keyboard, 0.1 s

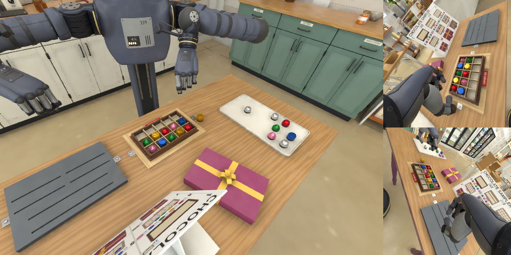R -372 336 364, 0 100 0, 98 0 -19, 0, tips 17 35 107, 18 58 108, 7 43 74, -10 40 66, -21 39 60. L -21 373 550, 0 100 0, 7 0 100, 22, tips 17 -21 106, 16 -73 108, 6 -44 74, -10 -40 66, -21 -39 60. Base. Camera 515, 3 72 69, 100 -4 0

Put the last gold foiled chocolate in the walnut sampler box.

L> d10 f14 x1
